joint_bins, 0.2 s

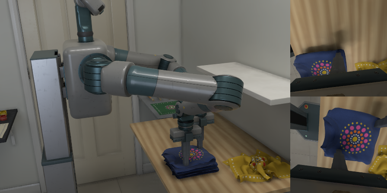R joints 86 35 -121 127 -114 66 8, 425 -159 64, 0 0 -100, 100 1 0, 0. L joints 78 11 -103 93 76 -75 -5, 551 -28 63, 0 0 -100, 100 1 0, 0. Torso joints 780. Base. Camera -22 -1296 764, 23 93 -30, 97 -25 -5

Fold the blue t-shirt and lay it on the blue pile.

128 129 128 128 128 128 127 0 128 128 128 128 128 128 128 1 128 128 128 128
